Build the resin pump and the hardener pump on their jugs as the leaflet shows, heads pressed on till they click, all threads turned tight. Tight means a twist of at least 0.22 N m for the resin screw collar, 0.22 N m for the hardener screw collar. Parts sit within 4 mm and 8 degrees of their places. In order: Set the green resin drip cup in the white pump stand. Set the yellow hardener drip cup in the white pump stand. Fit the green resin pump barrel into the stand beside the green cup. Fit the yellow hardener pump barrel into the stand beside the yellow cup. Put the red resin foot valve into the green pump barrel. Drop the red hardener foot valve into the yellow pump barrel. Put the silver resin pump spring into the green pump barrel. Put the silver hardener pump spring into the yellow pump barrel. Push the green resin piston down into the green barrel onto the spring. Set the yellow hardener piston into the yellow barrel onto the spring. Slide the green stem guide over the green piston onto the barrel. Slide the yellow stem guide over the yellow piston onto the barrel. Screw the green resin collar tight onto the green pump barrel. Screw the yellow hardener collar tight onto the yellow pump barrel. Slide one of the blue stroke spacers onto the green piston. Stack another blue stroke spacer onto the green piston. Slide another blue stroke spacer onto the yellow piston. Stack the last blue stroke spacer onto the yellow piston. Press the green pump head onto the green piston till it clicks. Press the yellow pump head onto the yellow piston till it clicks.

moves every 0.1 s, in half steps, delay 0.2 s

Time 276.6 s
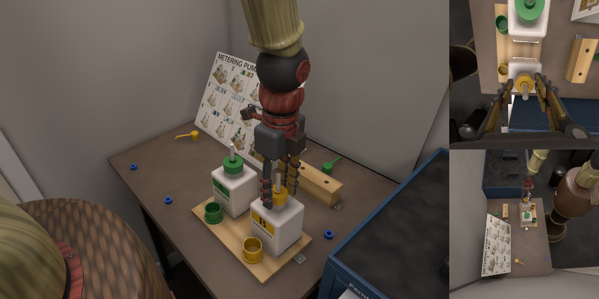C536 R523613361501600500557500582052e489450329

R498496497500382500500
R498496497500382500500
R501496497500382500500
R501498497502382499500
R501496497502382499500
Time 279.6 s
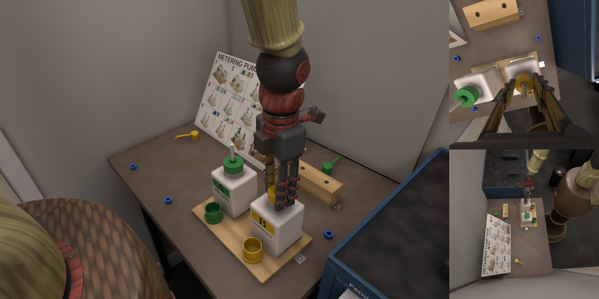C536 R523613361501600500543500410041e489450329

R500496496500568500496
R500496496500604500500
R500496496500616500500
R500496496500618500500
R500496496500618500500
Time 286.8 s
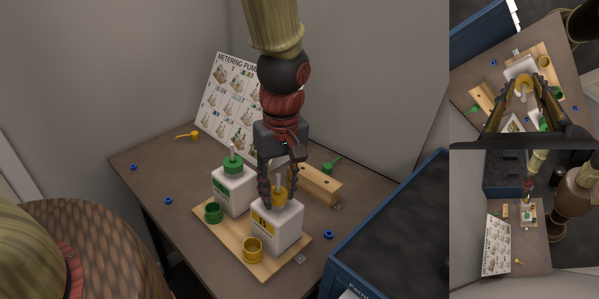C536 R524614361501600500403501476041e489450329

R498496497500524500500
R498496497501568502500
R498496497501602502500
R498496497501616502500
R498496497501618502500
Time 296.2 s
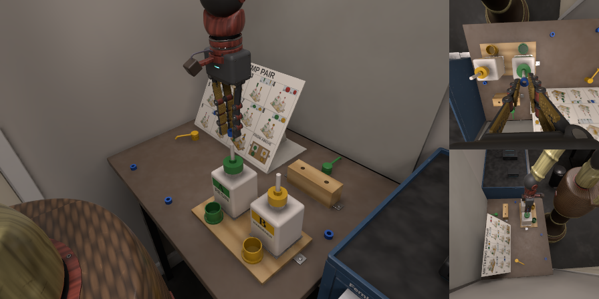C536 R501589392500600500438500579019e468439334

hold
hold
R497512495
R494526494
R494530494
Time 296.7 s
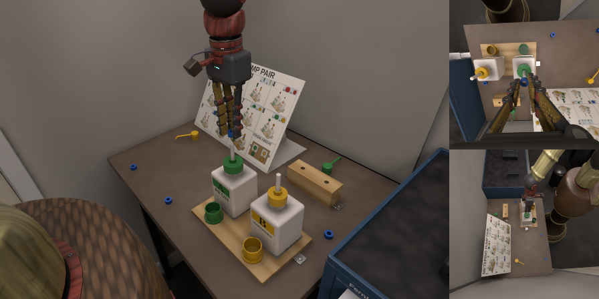C536 R501590391500600500438500579019e468439334

R498520497
R500512496
R500508496
hold
R498500497
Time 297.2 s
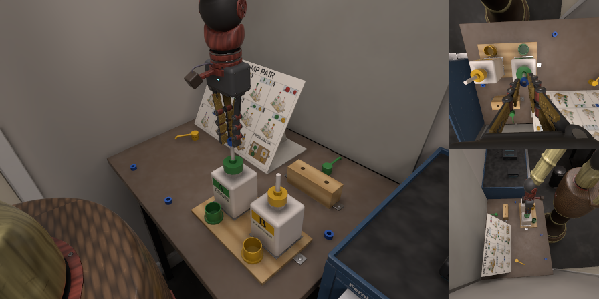C536 R501596391500600500438500579019e470442336

hold
hold
hold
R501510497
R501522497
R500532496
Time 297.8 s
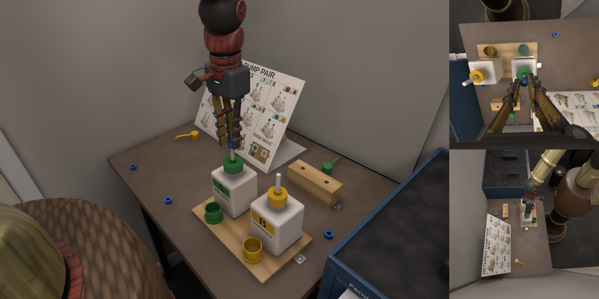C536 R500597391500600500438500579019e470442337

R499532498
R498530497
R498526497
R500514496
hold
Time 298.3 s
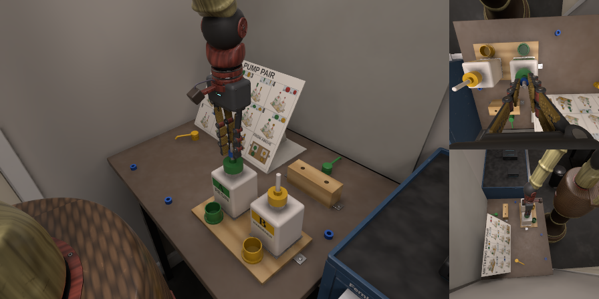C536 R501605391500600500438500579019e472448341

hold
R500498496500500500514
hold
R499498498
hold
hold
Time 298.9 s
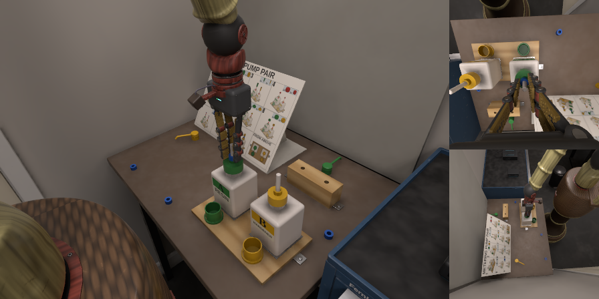C536 R501607391500600500438500579019e473448342

hold
hold
hold
hold
hold
R498478497502500499506
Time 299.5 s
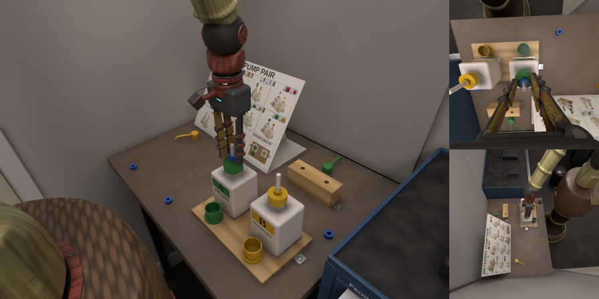C536 R501607391500600500438500579033e473448342

R491464494
R464474485
R434504473
R415536473
R413554482
R416564491
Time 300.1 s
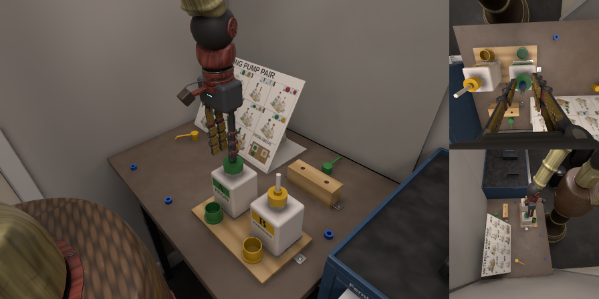C536 R492604388501600500438500579039e466445340

R421566498
R421566505
R419566511
R420566520
R424564526
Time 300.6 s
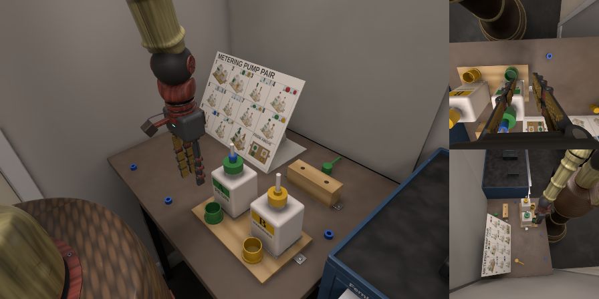C536 R471621388501600500438501579039e458456351

R429560533501500502500
R436554533
R453540527
R470524519
R486508509
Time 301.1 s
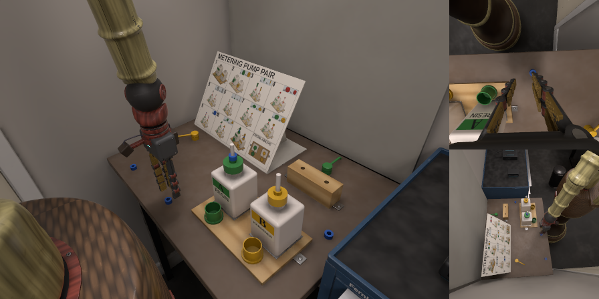C536 R453637395501600499438501579039e448469363

R495500503
hold
hold
R499510498
R500522500
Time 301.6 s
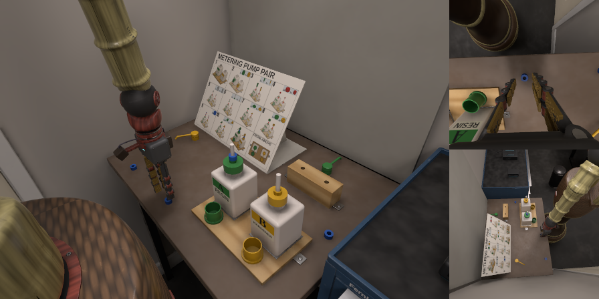C536 R451640398500600500438500579039e447471364

R499530498
R500526500500500500477
R501524497
R501518497
hold
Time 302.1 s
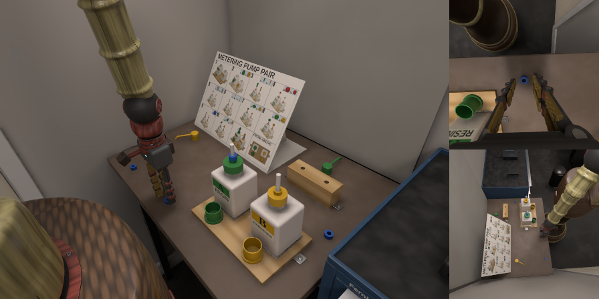C536 R451646398500600500438500579039e447477367

R499500498
hold
hold
hold
hold
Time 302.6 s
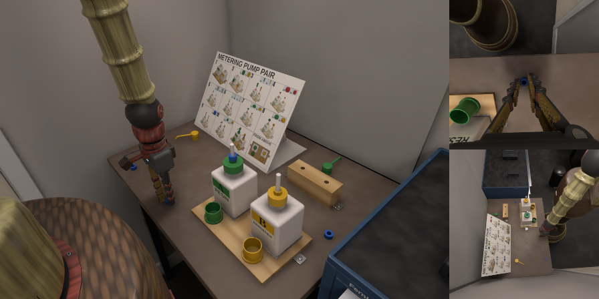C536 R451648398500600500438500579019e447478368

R498496497502500499496
hold
hold
hold
R502476499
R502452499
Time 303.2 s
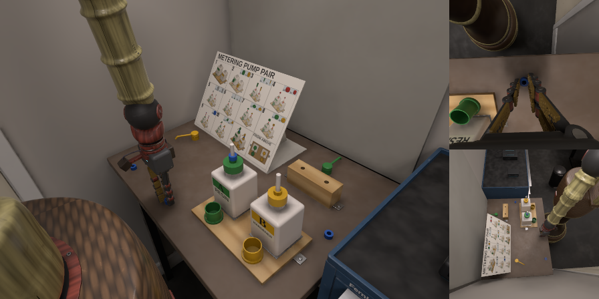C536 R451648398501600500438500579019e447478368

R504422500
R510404494
R520392494
R532390491
R545396493
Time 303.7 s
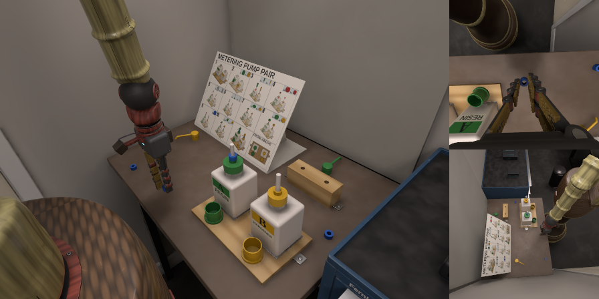C536 R453630398501600501438499579019e448462359

R557402493
R569410490
R578416489
R586426486
R590434486
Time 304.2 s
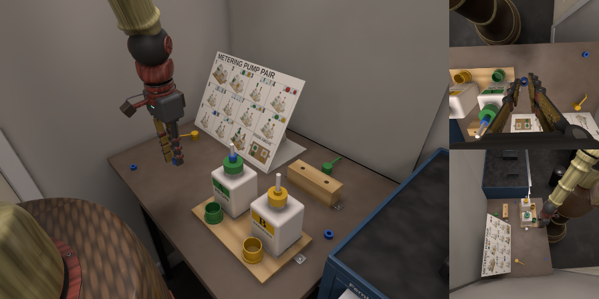C536 R468607396500600501438499579019e455446344

R596438487
R597440489
R596444487
R589452487
R565476487
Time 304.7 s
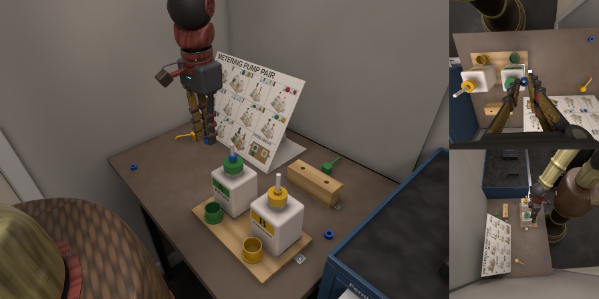C536 R491592393500600501438499579019e464438335

R542496492
R518506495
R506500498500500500500
hold
hold
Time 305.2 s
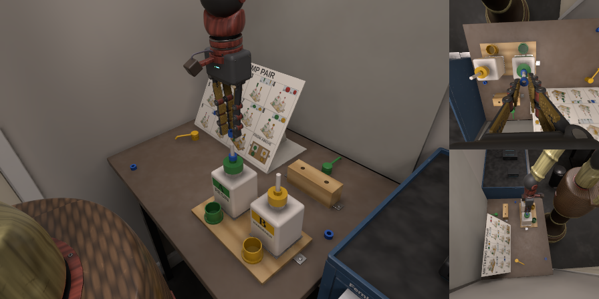C536 R501590392500600500438500579019e468438333

hold
hold
R497514495
R495528492
R495530492
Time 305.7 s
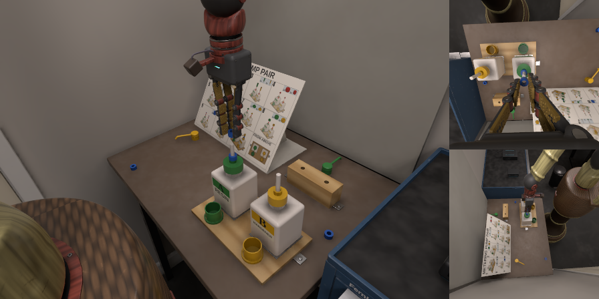C536 R501590392500600500438500579019e468439334

R498518497
R499510498
R498508497
R498504497
hold
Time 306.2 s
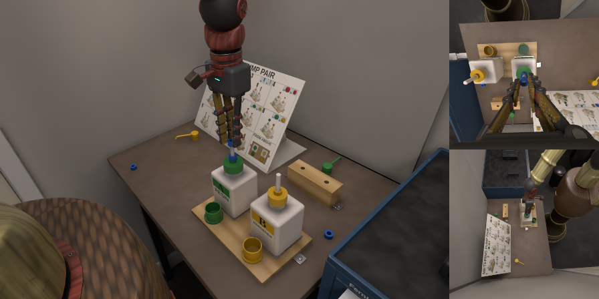C536 R501596391500600500438500579019e470442336

hold
hold
R500512496
R500526496
R500534496
R500528500
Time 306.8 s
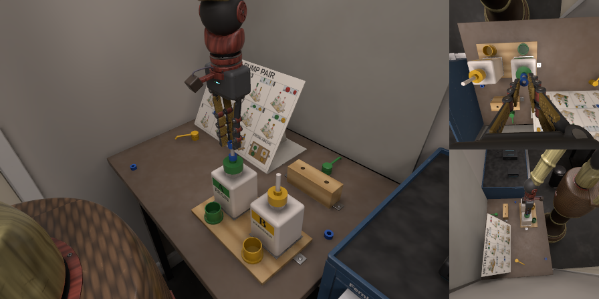C536 R501599391500600500438500579019e471444338

R499516498
hold
hold
R500498496500500500514
hold
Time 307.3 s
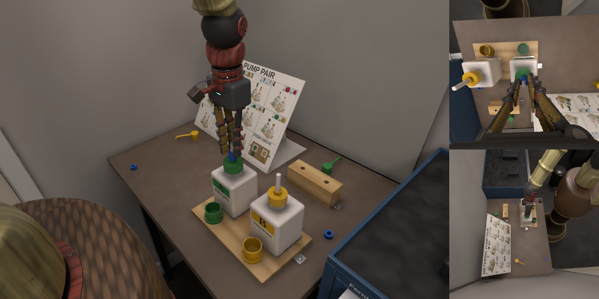C536 R501603391500600500438500579019e472446340

hold
hold
hold
hold
hold
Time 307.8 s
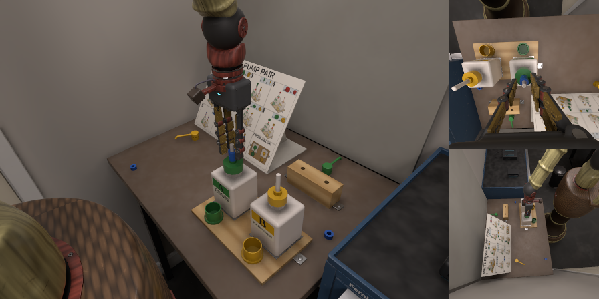C536 R501604391500600500438500579033e472446340

hold
R501474497500500500506
R507454496
R536442494
R567454486
R595486483
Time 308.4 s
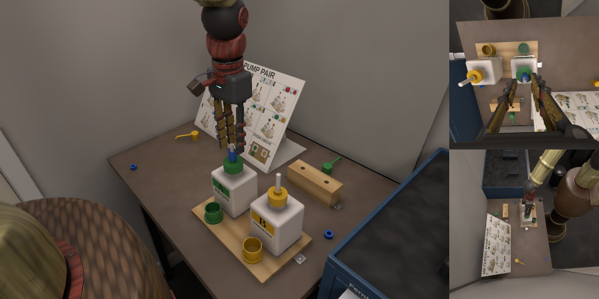C536 R503597391500600500438500579034e471442336

R604522474
R602550467
R594558462
R586562453
R582562446
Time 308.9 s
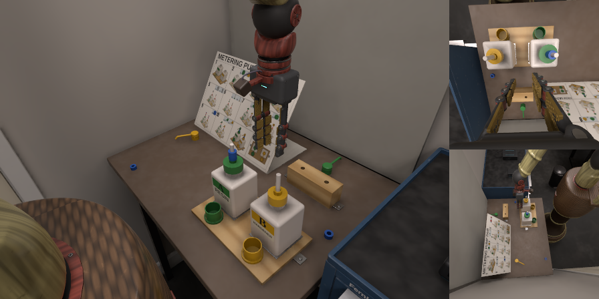C536 R528602385499600500438499579039e486449336

R578566439
R574568437
R567574437
R559578437
R546584442
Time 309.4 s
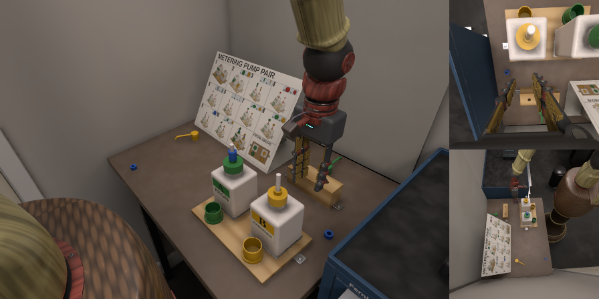C536 R547620371499600500438499579039e503462334

R536584452501500497500
R520572468
R510552482
R500524493
R498506497
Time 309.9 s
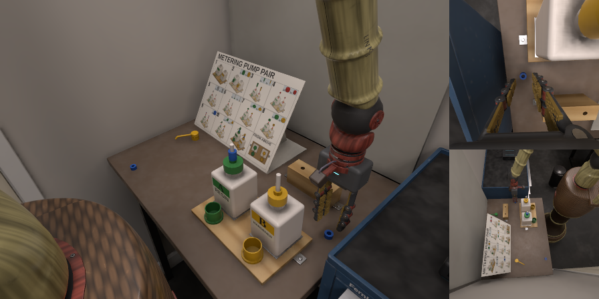C536 R556639361499600500439500579039e514477332

hold
hold
hold
R501510497
R499522498
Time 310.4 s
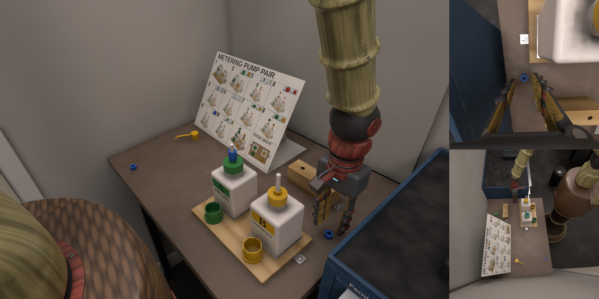C536 R556640360500600500438500579039e514478332

R498530497
R498528497500500500477
R498524497
R499520498
hold
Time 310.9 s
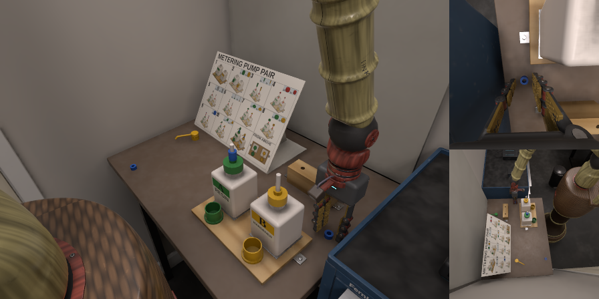C536 R556647360500600500438500579039e516483334

hold
hold
R498498497
hold
hold
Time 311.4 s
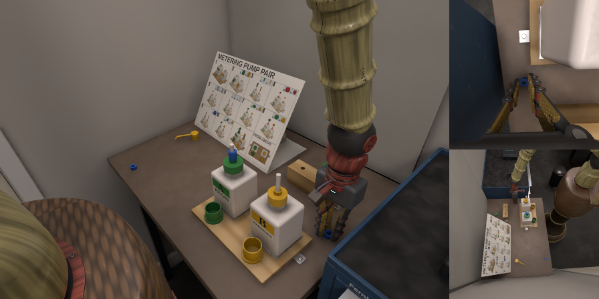C536 R556648361500600500438500579019e516485334

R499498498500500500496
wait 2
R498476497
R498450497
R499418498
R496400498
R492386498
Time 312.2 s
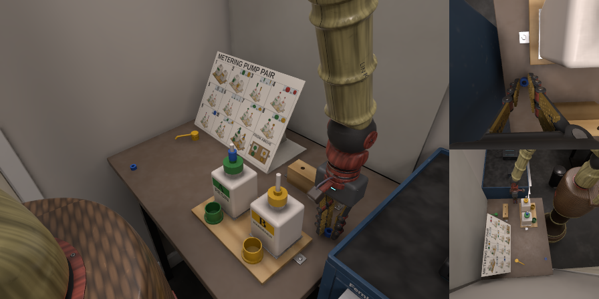C536 R556643361500600500438500579019e514478332

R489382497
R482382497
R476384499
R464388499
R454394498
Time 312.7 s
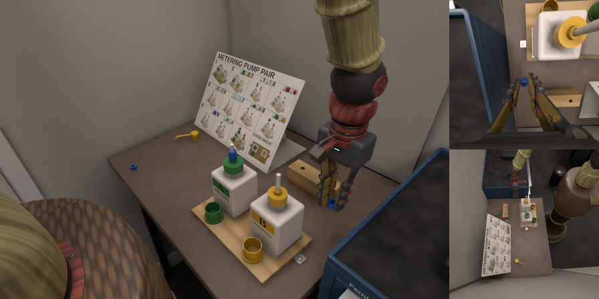C536 R553615361501600500438500579019e502456326

R435406498
R417420500
R406440500
R408456501
R429480500
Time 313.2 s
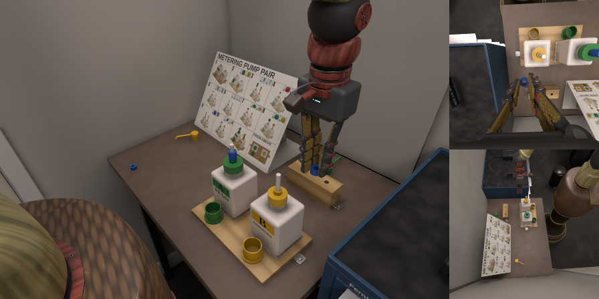C536 R538592361501600500438501579019e484439319

R455498500
R480508498
hold
R498498497
hold
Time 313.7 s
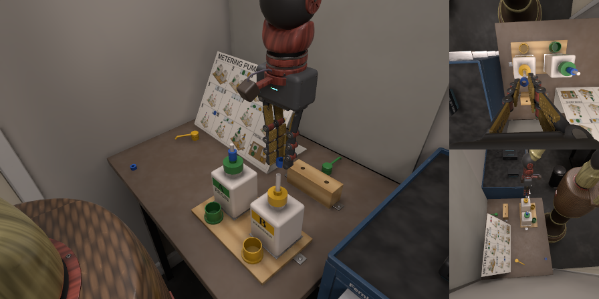C536 R525590362500600500438500579019e479436319

hold
hold
R495512496
R495526496
R495530496
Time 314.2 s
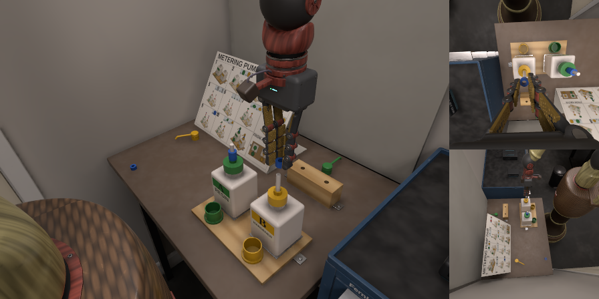C536 R525590362500600500438500579019e479436319

R499520498
R498512497
R498508497
hold
R500500496
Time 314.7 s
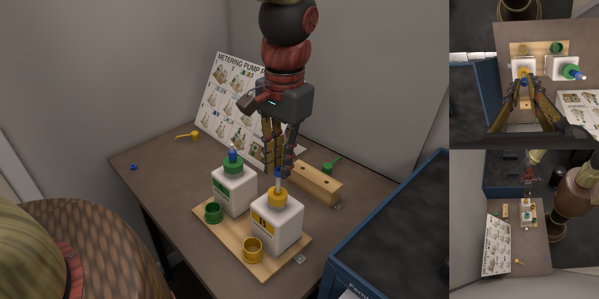C536 R524596362500600500438500579019e481439321

hold
hold
hold
R499510498
R499522498
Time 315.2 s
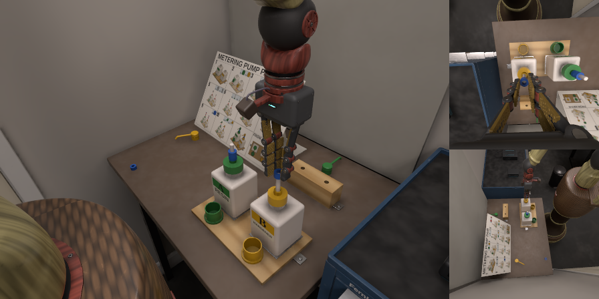C536 R524597361500600500438500579019e481439321

R498532497
R498532497
R498530497
R498526497
R500516496
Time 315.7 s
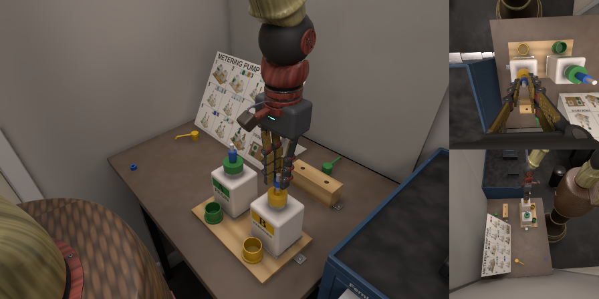C536 R524604361500600500438500579019e485444325

hold
hold
hold
R499498498500500500514
hold
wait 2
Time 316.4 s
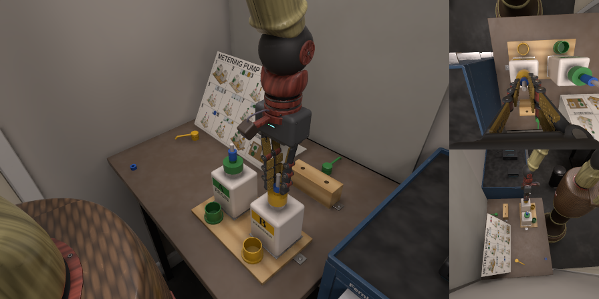C536 R524606361500600500438500579019e486446326

hold
hold
hold
hold
hold
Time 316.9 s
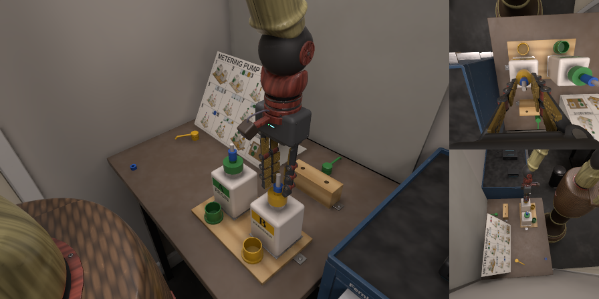C536 R524607361500600500438500579033e486446326

hold
R498476497500500500506
R494452499
R484422508
R467414519
R444426538500498500500
R421452552
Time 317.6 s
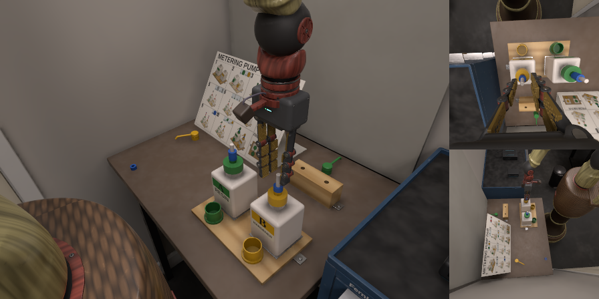C536 R521594363501600500438500579037e478438321

R409482562500496500500
R408502565501496502500
R407520563501496502500
R409528562501496502500
R410534559501496502500
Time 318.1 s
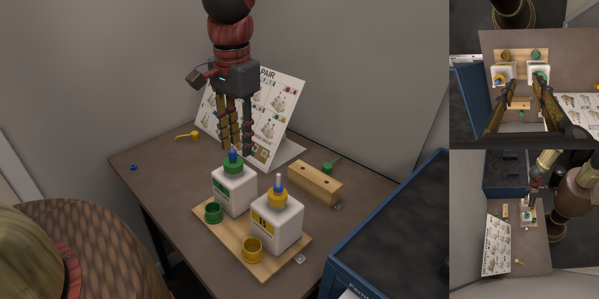C536 R500590379501600500436501577039e467435327

R410538559501496502500
R410542559501496502500
R411544561501494502500
R411546558
R414548559504494502500
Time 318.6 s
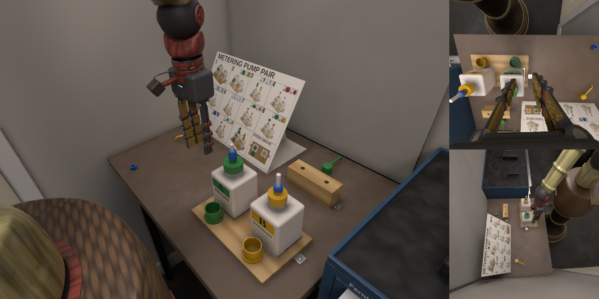C536 R478600394501600499434502575039e458442341

R413548557
R413548557503494501500
R411546558
R412548560501494502500
R412548560
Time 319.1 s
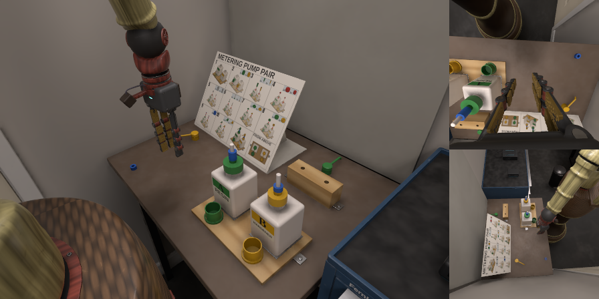C536 R456612410501600499430501572039e448453355

R414548559502496503500
R413548557503496501500
R411546558503494501500
R411548558
R414548559501496502500
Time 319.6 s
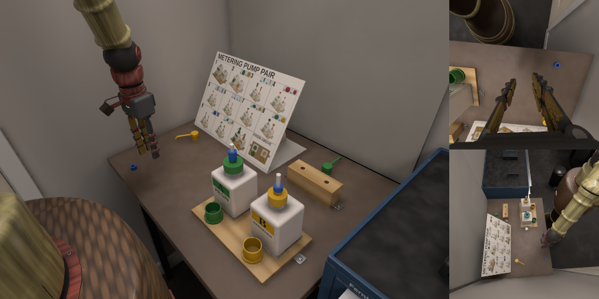C536 R435625425501600499428501569039e435467367

R419550556501496502500
R426548551
R448544533504498502500
R470536519
R489520505
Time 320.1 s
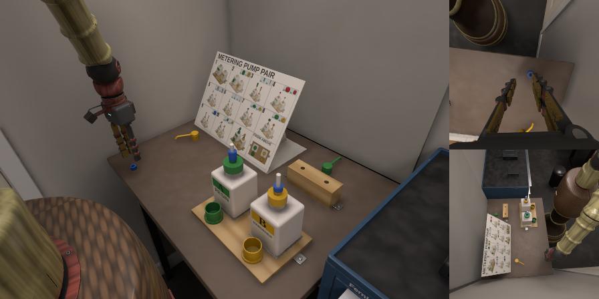C536 R416637438501600499426501567039e424482376

hold
hold
hold
hold
R499510498
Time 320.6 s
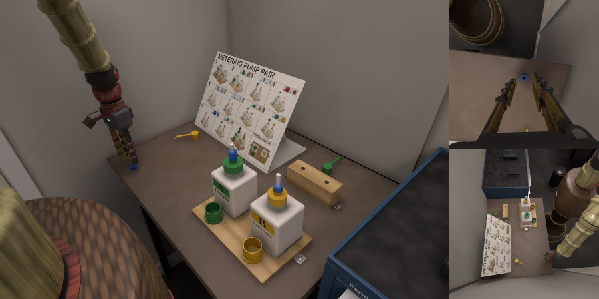C536 R414640439500600500426500567039e424485377

R499522498
R501532497
R501528497500500500477
R500524496
R498516497
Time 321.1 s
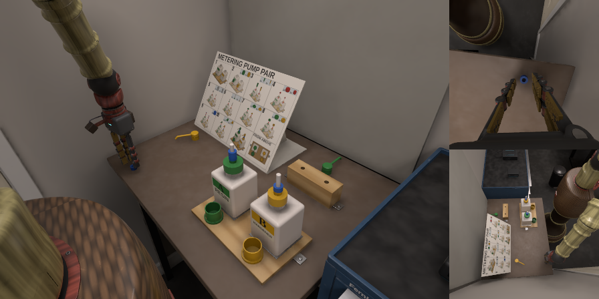C536 R414646439500600500426500567039e423490378

R499508498
hold
hold
hold
hold
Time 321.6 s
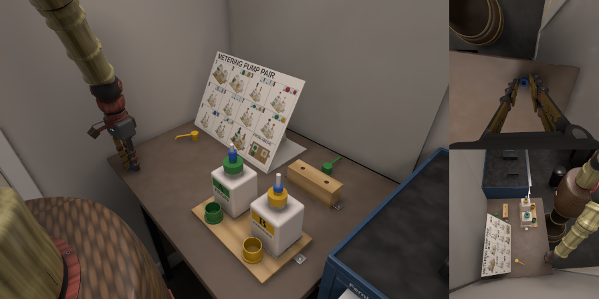C536 R414649440500600500426500567019e423492379

hold
R500496496500500500496
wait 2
R499496498
R499492498
R501474494
R509454487
R531442464
R554440440
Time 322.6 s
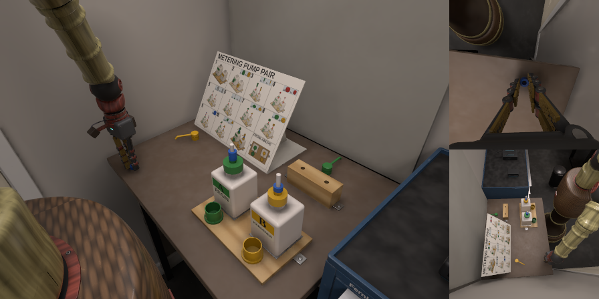C536 R415646439500600500426500567019e424488378

R571444425
R576448422
R580452421
R580452424
R581452426
